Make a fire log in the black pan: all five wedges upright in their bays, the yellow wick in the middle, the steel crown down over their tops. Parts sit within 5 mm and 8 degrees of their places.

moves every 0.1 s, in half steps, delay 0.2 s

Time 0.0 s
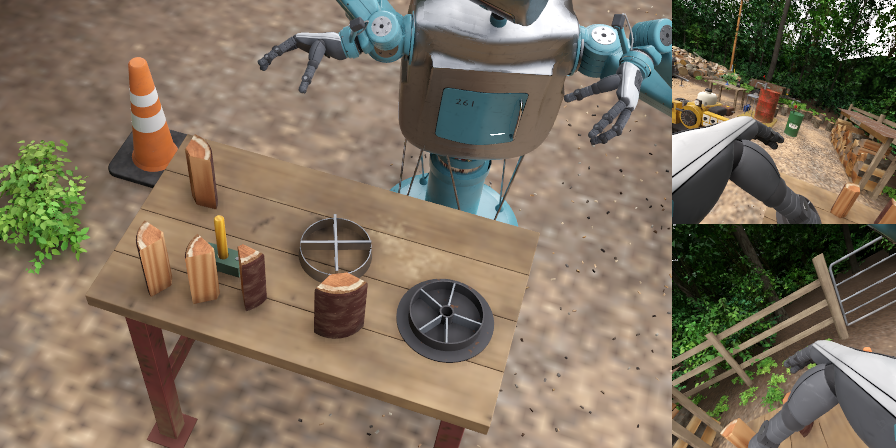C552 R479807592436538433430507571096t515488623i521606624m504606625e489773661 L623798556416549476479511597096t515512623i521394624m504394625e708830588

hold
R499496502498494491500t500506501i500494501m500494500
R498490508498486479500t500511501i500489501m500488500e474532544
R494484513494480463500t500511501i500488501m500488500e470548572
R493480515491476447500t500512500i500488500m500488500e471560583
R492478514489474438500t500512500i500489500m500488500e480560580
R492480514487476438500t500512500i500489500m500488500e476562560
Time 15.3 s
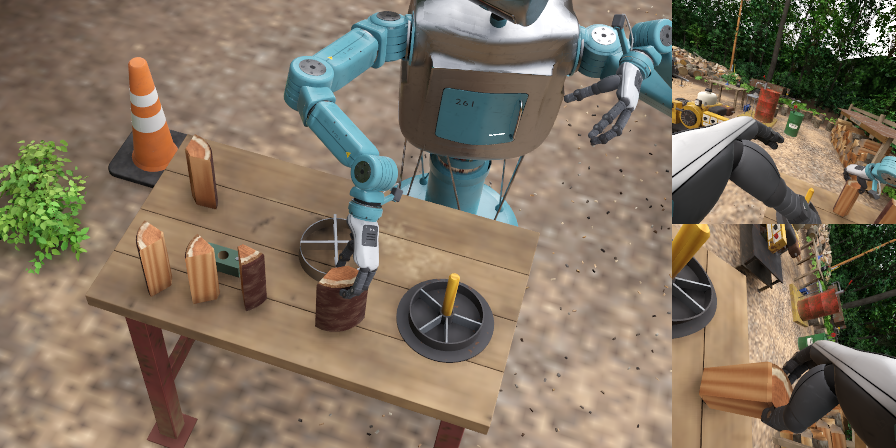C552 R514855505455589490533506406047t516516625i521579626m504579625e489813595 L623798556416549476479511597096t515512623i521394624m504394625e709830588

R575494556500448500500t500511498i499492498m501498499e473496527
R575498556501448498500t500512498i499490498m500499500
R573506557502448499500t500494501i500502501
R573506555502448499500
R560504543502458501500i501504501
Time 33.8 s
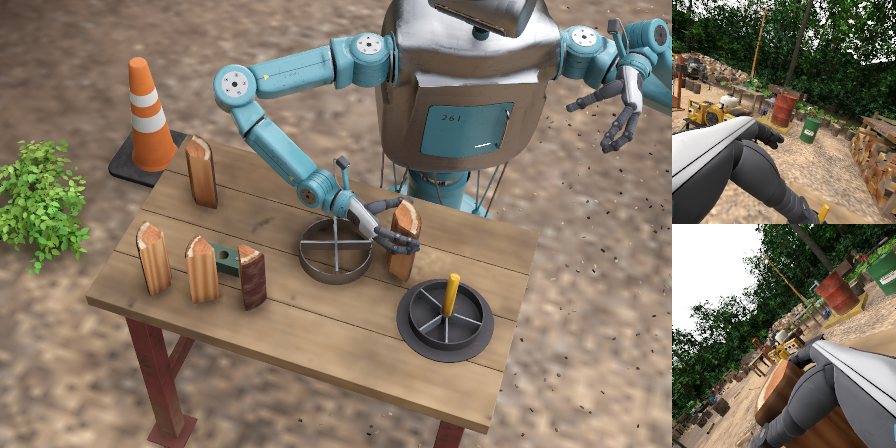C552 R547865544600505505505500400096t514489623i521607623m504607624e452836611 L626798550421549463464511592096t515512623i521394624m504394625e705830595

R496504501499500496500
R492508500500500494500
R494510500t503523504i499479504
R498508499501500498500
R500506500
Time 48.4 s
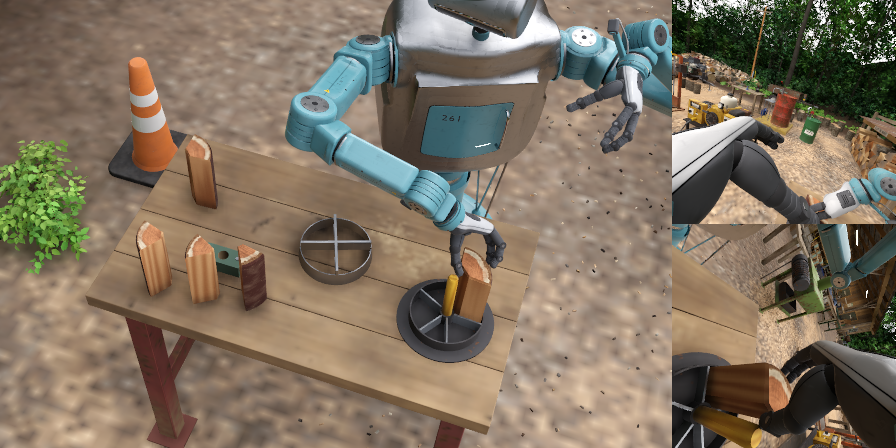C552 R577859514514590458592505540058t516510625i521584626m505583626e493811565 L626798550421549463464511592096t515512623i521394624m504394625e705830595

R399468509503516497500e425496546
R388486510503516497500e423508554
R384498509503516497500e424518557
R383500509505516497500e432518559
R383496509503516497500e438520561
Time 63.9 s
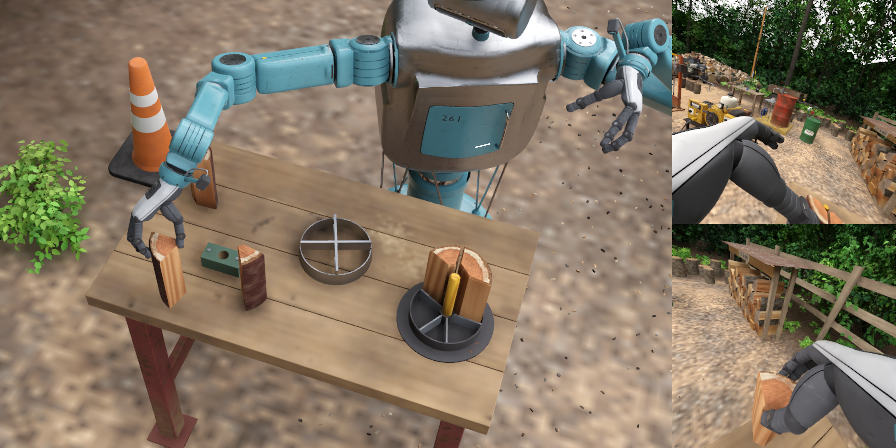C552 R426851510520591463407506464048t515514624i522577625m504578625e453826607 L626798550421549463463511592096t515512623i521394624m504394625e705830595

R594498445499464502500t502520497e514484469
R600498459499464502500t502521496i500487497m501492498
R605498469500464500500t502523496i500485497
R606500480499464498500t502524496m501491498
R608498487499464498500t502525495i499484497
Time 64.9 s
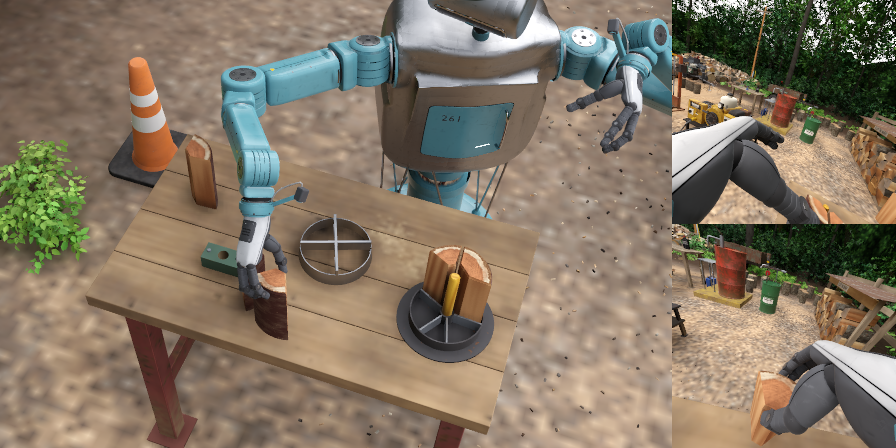C552 R482851495539591483451505413048t515514624i521577625m504577626e459823594 L626798550421549463464511593096t515512623i521394624m504394625e705830596

R609500491500464500500
R611502492500464500500t502523496i500485497m500491498
R611498494501464498500t502522496i500486497
R611498494501464498500m500492498e536492457
R609498493500464500500e540490456
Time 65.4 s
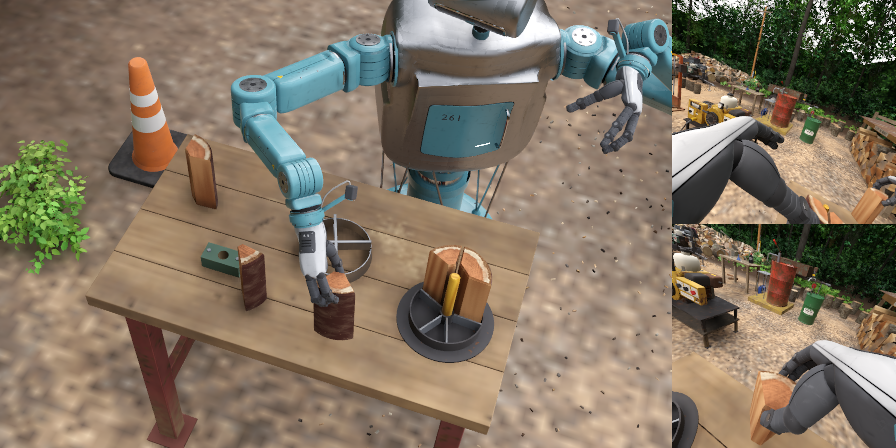C552 R512852494542591498482506402048t515514624i521576625m504577626e466822584 L626798550421549463463511592096t515512623i521394624m504394625e705830596

R609498493500464500500e545496455
R611498494501464498500e552500453
R611498492501464498500e561498451
R611498492498464499500e567498451
R611500492498464499500e576502450
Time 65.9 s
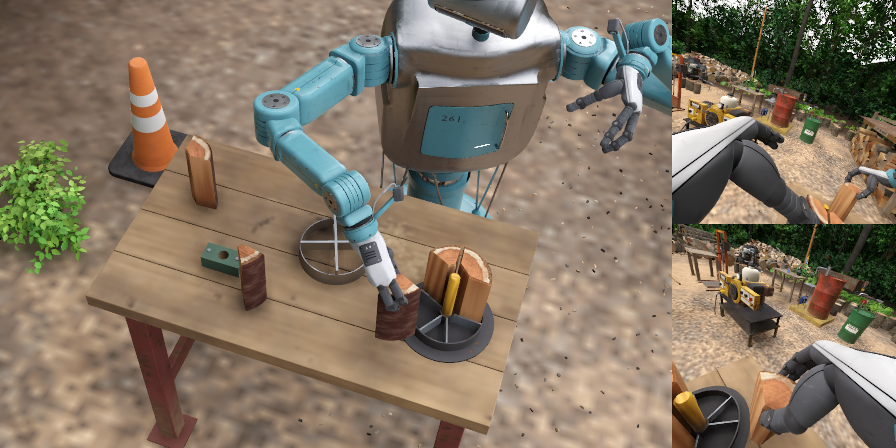C552 R542852493541590513517506402048t515514624i522576625m504577626e480820571 L626798550421549463464511592096t515512623i521394624m504394625e705830595

R609500493500466500500e583506452
R602500493500468500500e585504461
R591500496500472500500e583502467
R568498497498480499500e563500479
R545498497498490499500
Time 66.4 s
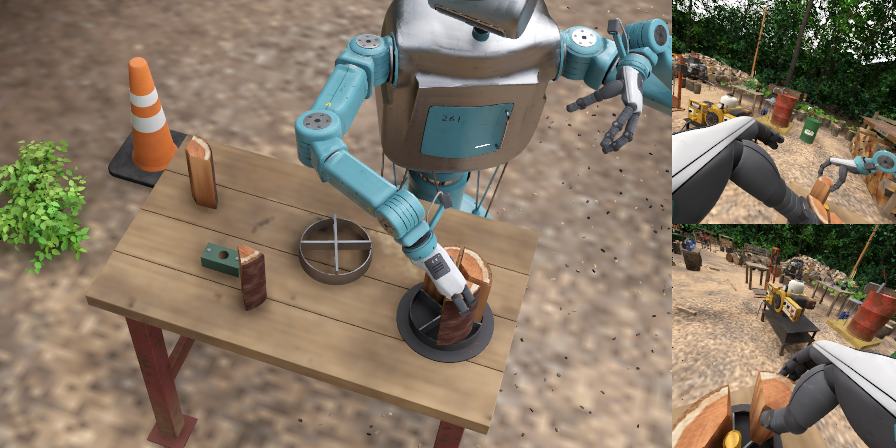C552 R570852491535591524546506412048t515514624i522576625m504577626e502821560 L626798550421549463463511592096t515512623i521394624m504394625e705830595

R521498498
hold
hold
hold
hold
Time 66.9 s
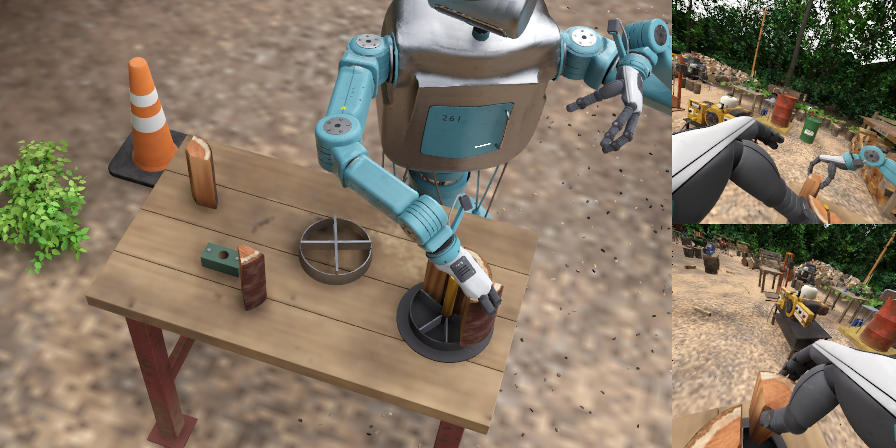C552 R576852491534591525550505414048t515514624i522576625m504577626e508821558 L626798550421549463464511592096t515512623i521394624m504394625e705830595

R492496512499498502500
R484496525499496502500
R484502526
R487512523
R492520514
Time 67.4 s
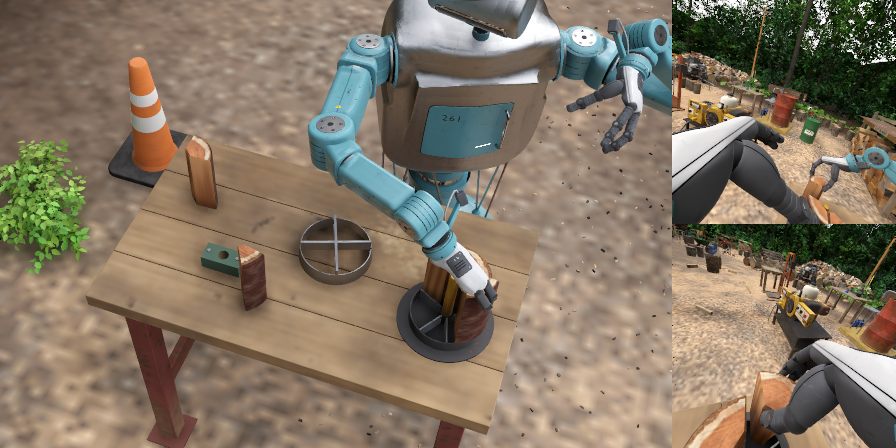C552 R574852495533591525551505414048t515514624i522576625m504577626e502822560 L626798550421549463464511593096t515512623i521394624m504394625e705830595

R496524507
R499530502
R500534500
R500530500
R500520500
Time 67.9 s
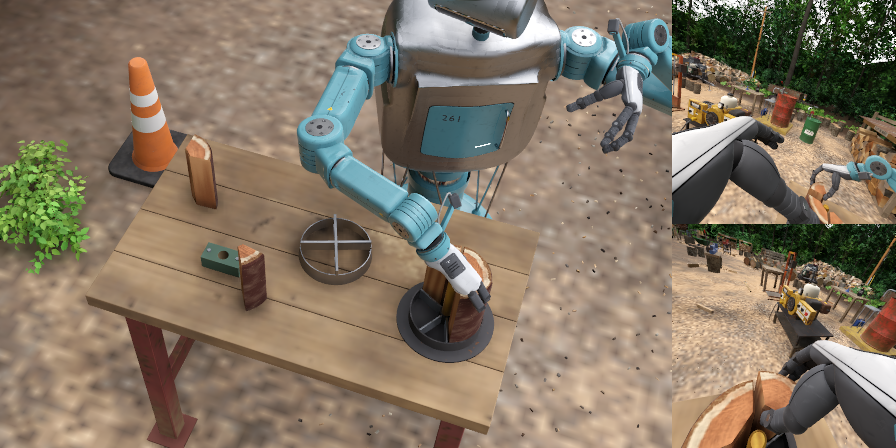C552 R573861497532591526552506414048t515514624i522576625m504577626e499826560 L626798550421549463464511592096t515512623i521394624m504394625e705830595

R500510500
hold
hold
R499500502t501512499i499493499m500496499
Rt499500500i500499500m500499500
R500498500499500502500t500499500i500501500m500501500
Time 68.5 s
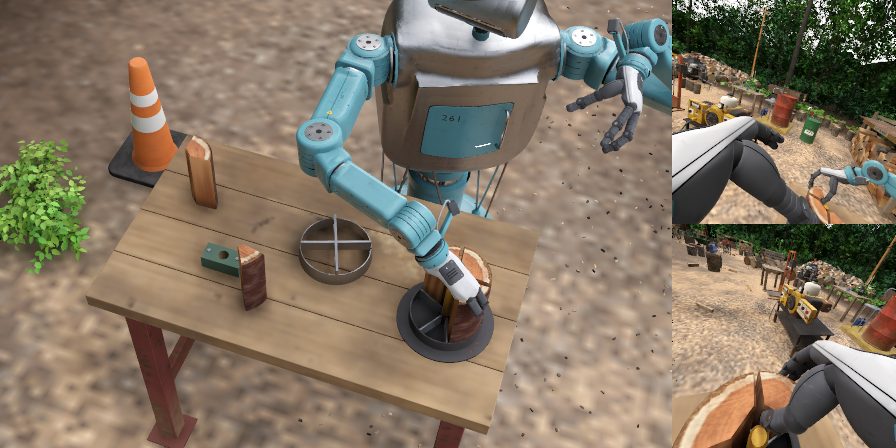C552 R573863497533591526552506415048t516514624i521577625m504577626e498827560 L626798550421549463464511592096t515512623i521394624m504394625e705830595

Rt500499500i500502500m500502500
Rt500499500i500502500m500503500
R498500499t500498500i500503500m500503500
R498496499t500496500i500503500m500503500
R500474500499500498500t500497500i500503500
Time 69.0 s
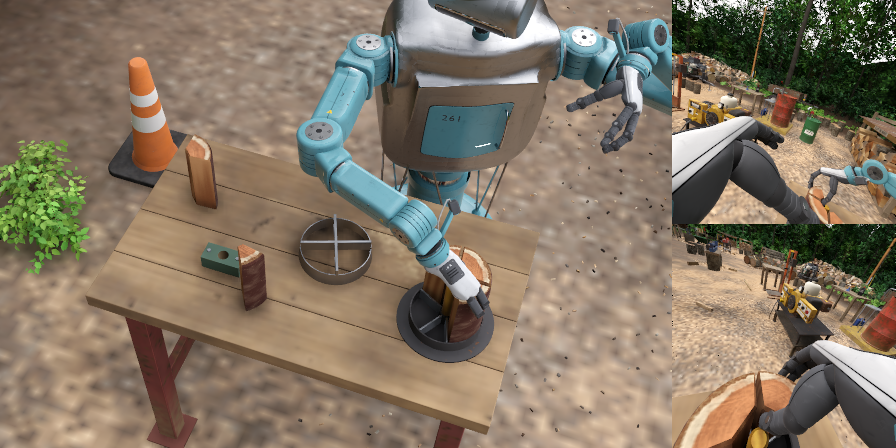C552 R573863497532591525552506415054t515511625i521579625m504580626e498827560 L626798550421549463464511592096t515512623i521394624m504394625e705830595

R493448502493500496500i500504500m500503500e488472507
R463440512481502494500t500497500i500506500m500506500
R427446522469504493500t500498500
R400466526464504495500
R391484530464504502500
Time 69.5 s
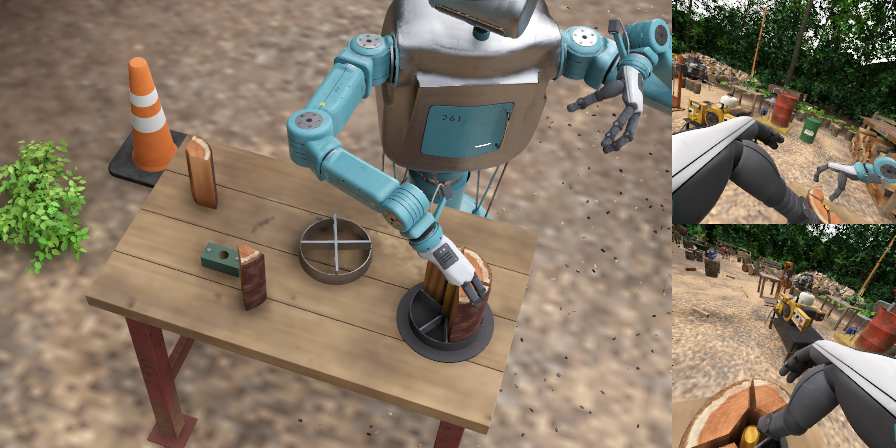C552 R565851499536593512550492414065t515506625i521586625m504587626e487823566 L626798550421549463464511593096t515512623i521394624m504394625e705830596

R390494532467502507500
R388494531469502512500e421506583
R387496529472502517500
R389494527475502522500
R391496528480502525500
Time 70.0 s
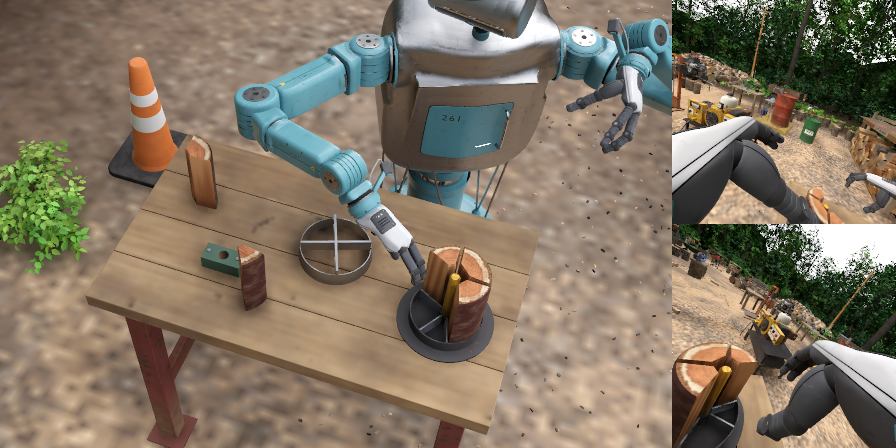C552 R534848505529594481550469419066t515506625i521587625m504588626e463826588 L626798550421549463464511593096t515512623i521394624m504394625e705830595

R389496527484502526500
R389498527487502529500
R390500525488502532500
R392500526494502534500
R392502526500504534500
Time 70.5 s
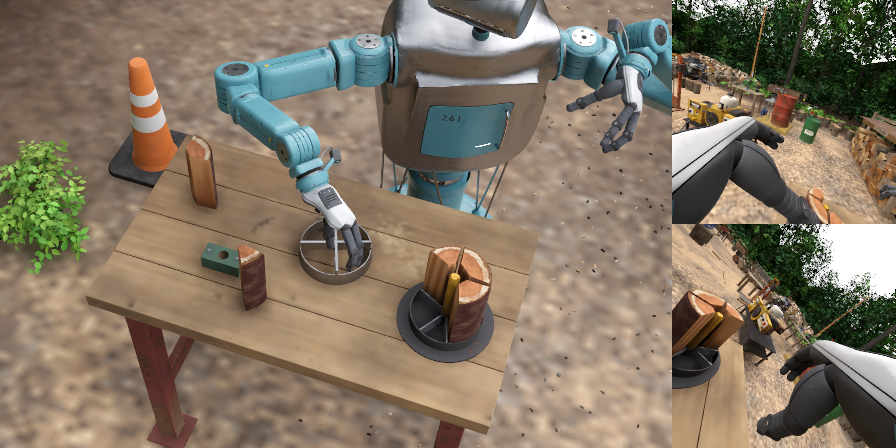C552 R503847512504594465556469423066t515506625i521587625m504588626e453828607 L626798550421549463464511593096t515512623i521394624m504394625e705830595

R393504524504504535500
R393508522510504536500
R400512520515504534500
R414514516517504528500
R434512511515504519500
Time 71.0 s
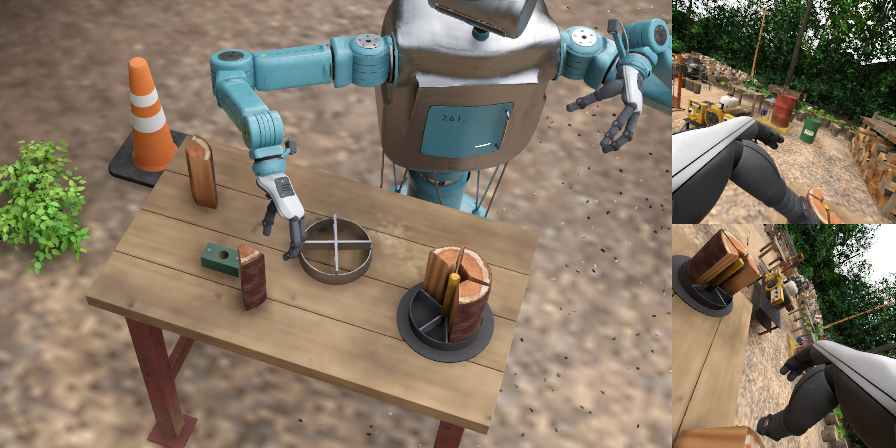C552 R473849518473592471561492421066t515506625i521587625m504588626e451828615 L626798550421549463464511592096t515512623i521394624m504394625e705830595

R456510508511502512500
R478506504507502506500
hold
hold
hold
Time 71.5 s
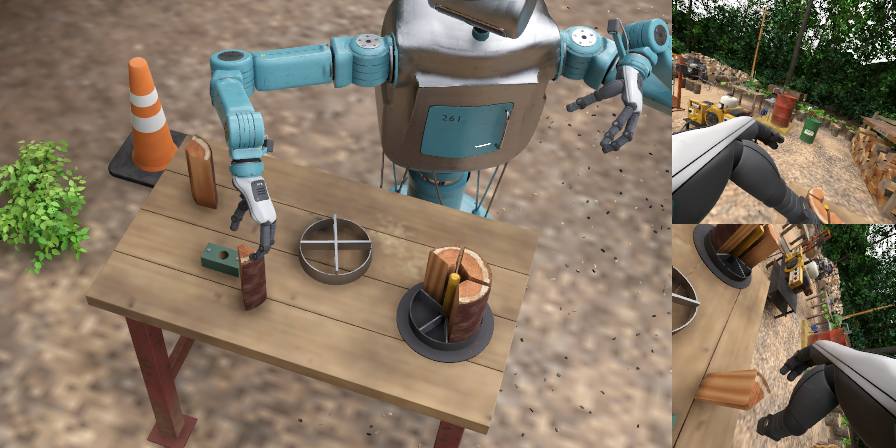C552 R462851521463591479559505419066t515506625i521587625m504588626e451828614 L626798550421549463464511592096t515512623i521394624m504394625e705830595

hold
R502520501499500502500
R501542502
R499550502
R500548500t500502500i500497500m500497500
R500538500t500508500i500491500m500492500
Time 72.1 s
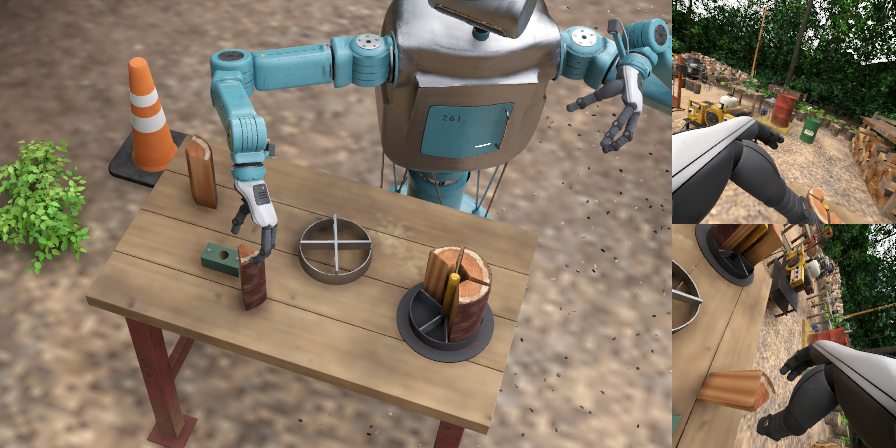C552 R463857521462590479559506419066t515506625i521587625m504588626e450829616 L626798550421549463464511593096t515512623i521394624m504394625e705830595

R500524500t500512500i500489500m500488500
R500512500t500503500i500498500m500499500
Rt500510499i499494500m500498499
Rt501520496i499488498m500496498
Rt502527494i499482497m500492498
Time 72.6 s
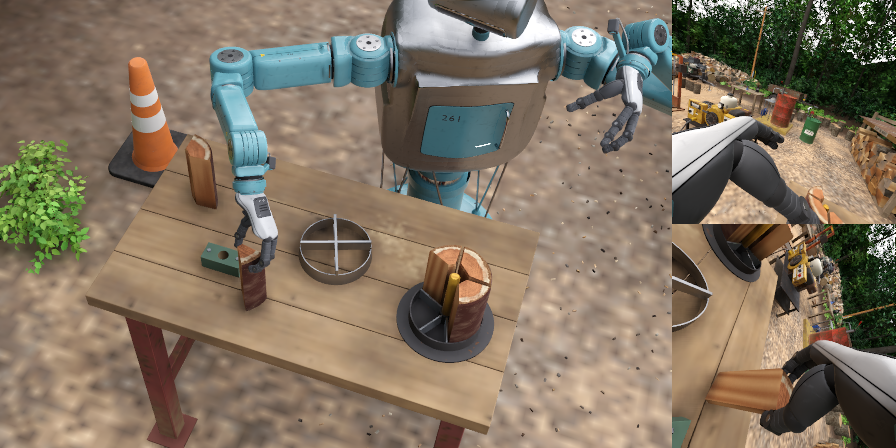C552 R463864521462590479559506419052t515513625i521580625m504581626e450830618 L626798550421549463464511592096t515512623i521394624m504394625e705830595

hold
Rt502528494i500478496m501488498
R500496500
R502476501500504500500
R507452496500510500500m500490498
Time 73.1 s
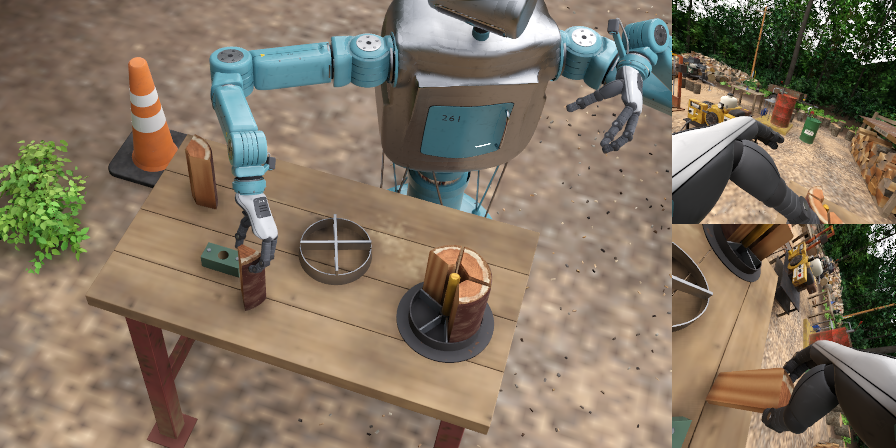C552 R463864521462590479559506419048t515516624i521579625m504579625e450830618 L626798550421549463464511592096t515512623i521394624m504394625e705830595

R533438489500520500500t502526494i499481496m500491498
R558440480500528500500t502524495i499483497m500492498
R581460472500532500500t502523495i499484497
R595484468500534500500t502522495m500493498
R600498467500534500500t502522496
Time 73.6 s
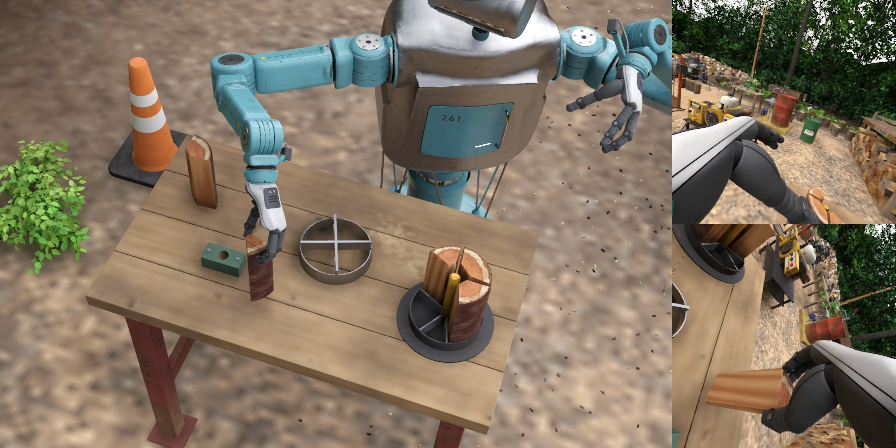C552 R471852518460590486545506411048t515515624i522578625m504579625e453828606 L626798550421549463463511592096t515512623i521394624m504394625e705830595

R602500468498532499500e547484412
R600502467498532501500t503524495i499483497
R600500467499532502500
R600502465500532500500t502525495i499482497m500492499
R600502465498532499500t502526494
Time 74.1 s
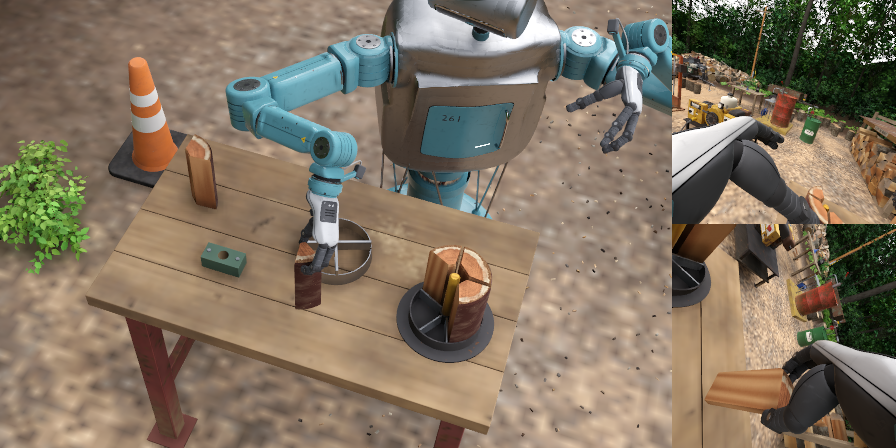C552 R498851510457590498515505401048t516515624i522578625m504578625e468824582 L626798550421549463463511592096t515512623i521394624m504394625e705830595

R600502467498532499500i499482496m500492498e598484425
R600500467500532500500e606482434
R600498467500532500500t502525495m500492498e613486442
R600500467500532500500e621488453
R600500467498532499500t502524495i499483497
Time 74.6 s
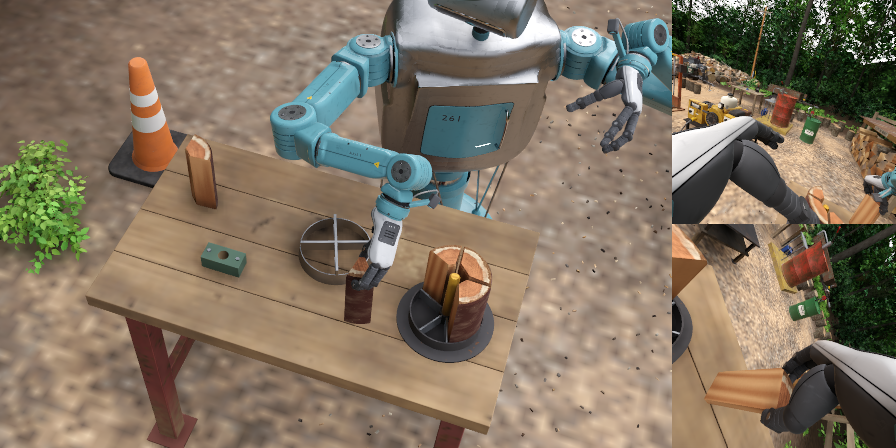C552 R525852501458590512484506401048t516515624i521578625m504578625e495821562 L626798550421549463463511592096t515512623i521394624m504394625e705830595

R597500469498530499500
R588502470498528499500t501524495i499484497m500493498
R577502473499524502500
R560500481499518502500t501523495
R541498487498510499500
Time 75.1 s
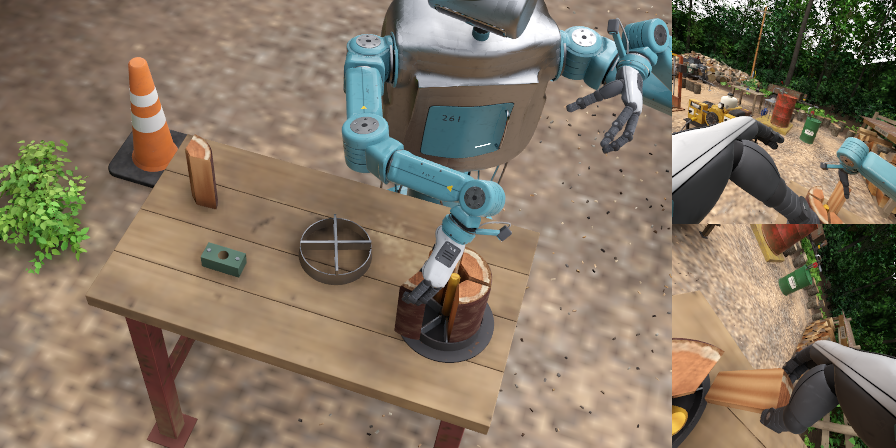C552 R550852494464590523457506410048t516515624i521578625m504578625e533819557 L626798550421549463463511592096t515512623i521394624m504394625e705830595

R521498492
hold
Rt501525495i500483497
hold
hold
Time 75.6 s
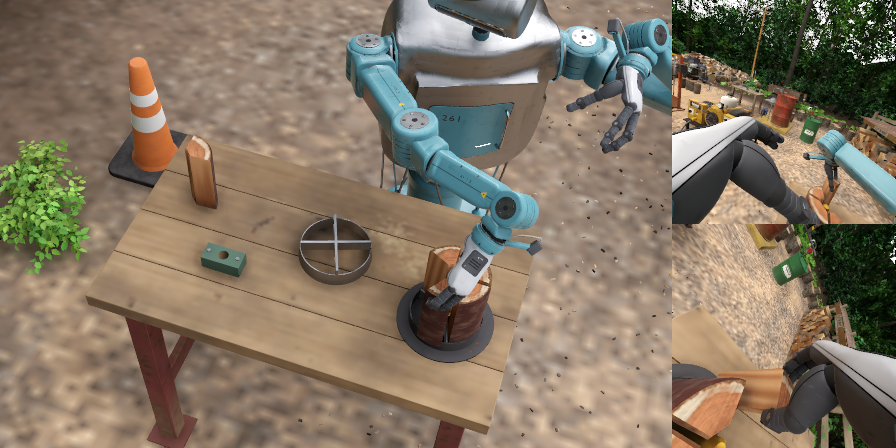C552 R558852491465590525451505413048t516515624i521578625m504578625e545818560 L626798550421549463464511592096t515512623i521394624m504394625e705830595

R505500510
R512500522
R513504527e473492494
R511512524
R508518515
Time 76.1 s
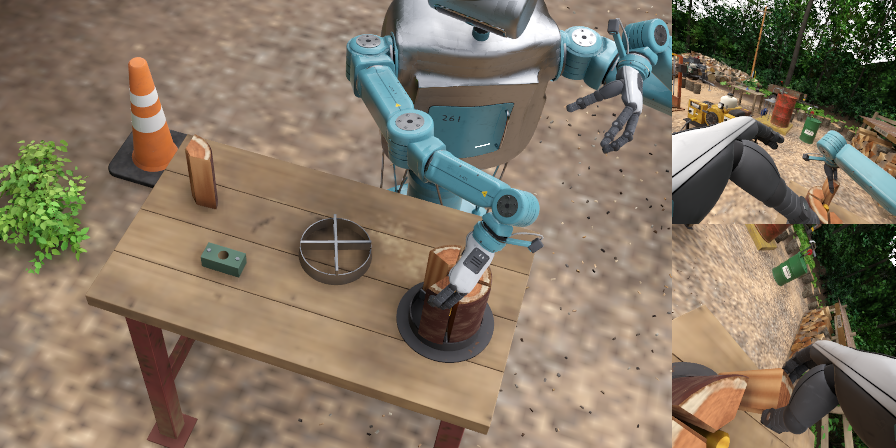C552 R560852494465591524451505413048t516515624i522578625m504578625e541818559 L626798550421549463464511593096t515512623i521394624m504394625e705830595

R504526507
R501530502
R500534500
R500530500
R500524500
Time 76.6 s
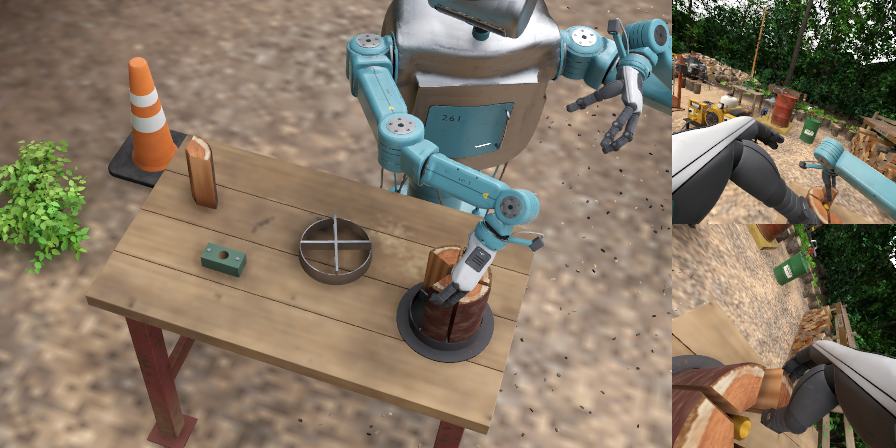C552 R561859497465590525451505413048t515515624i522578625m504578625e538821557 L626798550421549463464511592096t515512623i521394624m504394625e705830596

R500512500
hold
hold
hold
Rt501513499i499491499m500496500
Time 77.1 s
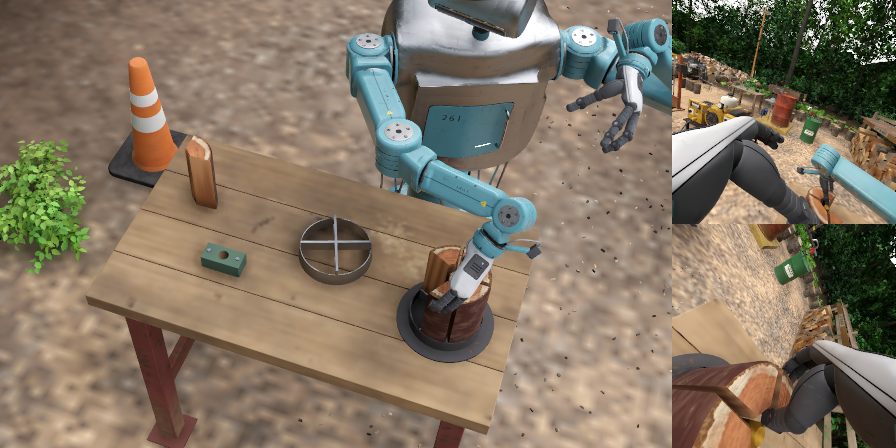C552 R561863497465590525451505413048t515515624i522578625m504578625e537823557 L626798550421549463464511592096t515512623i521394624m504394625e705830596

R500500500t500501500i500499500m500499500
Rt500499500i500501500m500501500
Rt500499500i500502500m500502500
Rt500499500i500502500m500503500
Rt500498500i500503500m500503500
R500494500t500497500i500503500m500503500
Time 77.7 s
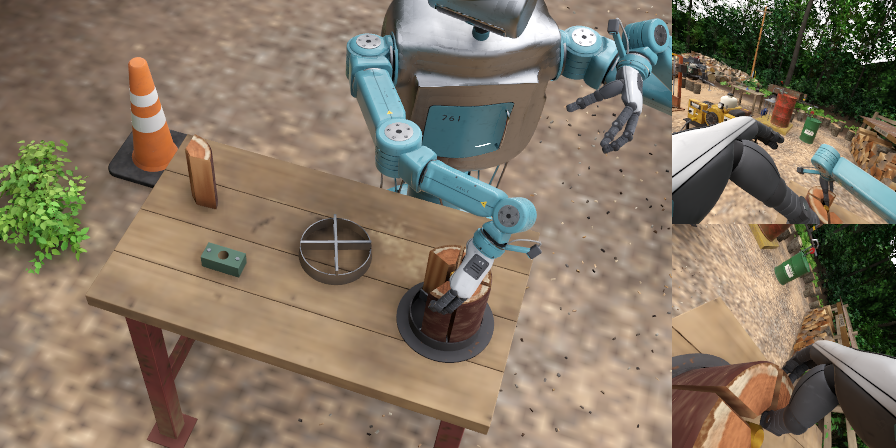C552 R561863497465590525451505413053t515512624i522580625m504580625e537823557 L626798550421549463464511592096t515512623i521394624m504394625e705830596

R500472500498502499500m500501500
R495446503496502501500t500497500i500502500m500502500
R468440517487504502500t500495500i500505500m500505500e446452500
R436450533480506502500t500496500e394444504
R405468538479508502500e372440516
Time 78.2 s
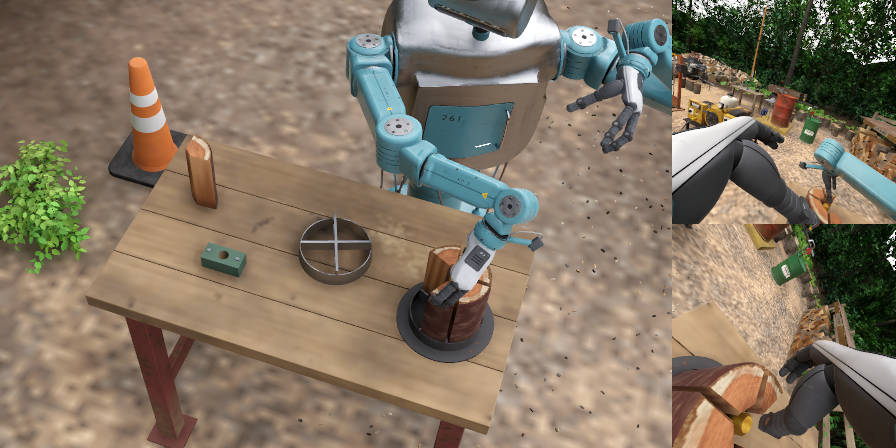C552 R559854498465591521450500414061t515508625i522584625m504584625e533817557 L626798550421549463464511592096t515512623i521394624m504394625e705830595

R389484536477508499500e367440531
R380496531480510498500e378438545 Le500500500
R376500523482510497500e389456550
R375498519483510495500e390482553
R376496517483510493500e391500557
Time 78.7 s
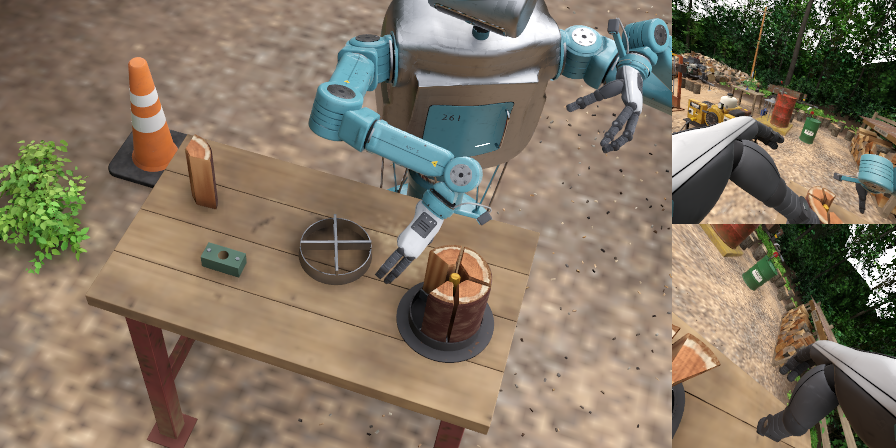C552 R529850506466594504443483419066t515506625i522587625m504587625e500802566 L626798550421549463464511593096t515512623i521394624m504394625e705830596

R377496519483510493500
R380496524485510493500
R383496536486510492500
R386496547486510492500
R394496562488510492500e420538593
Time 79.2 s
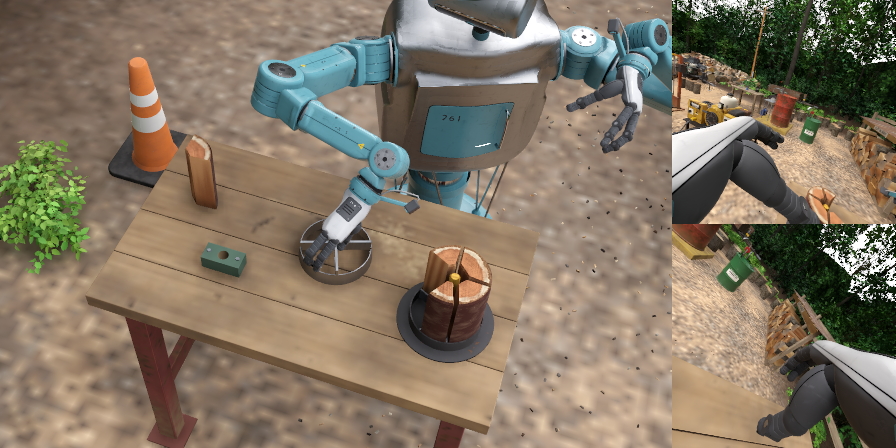C552 R497849512473596492435476428066t515506625i522587625m504587625e471807583 L626798550421549463464511593096t515512623i521394624m504394625e705830596

R402496575488510490500e428550600
R413498587491510489500
R419498595493512489500
R428498601492512491500
R435500606495510490500
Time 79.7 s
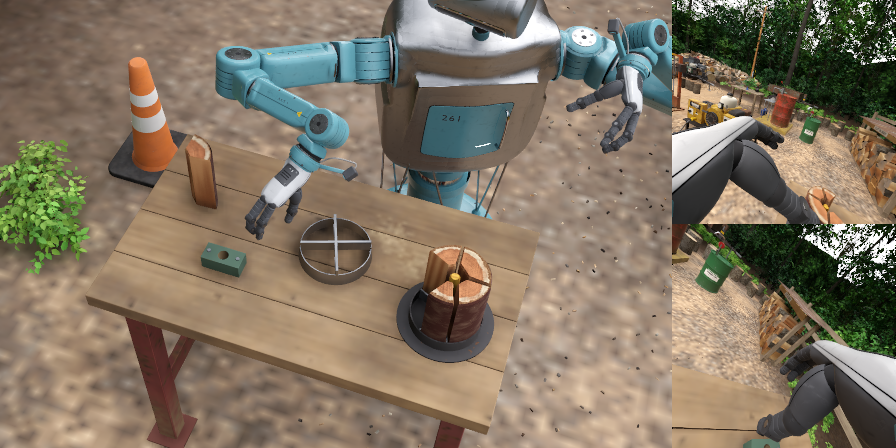C552 R471848532482597484426475437066t515506625i522587625m504587625e452822611 L626798550421549463464511593096t515512623i521394624m504394625e705830595

R439500607495510490500
R442500608495510490500e502576605
R442502610497510491500e513556615
R440504609499510489500e524536622
R436506608499510489500e535524621
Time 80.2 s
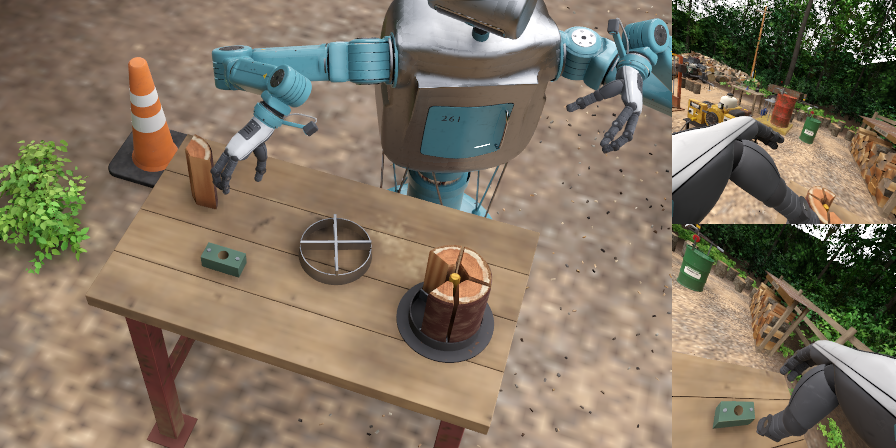C552 R455848561489597479419479445066t515506625i522587625m504587625e450844641 L626798550421549463464511593096t515512623i521394624m504394625e705830595

R433508603499510489500e542528609
R433510591499510489500e544534584
R435512578499510489500e538532560
R445514559500508492500e527524535
R460512536502504494500
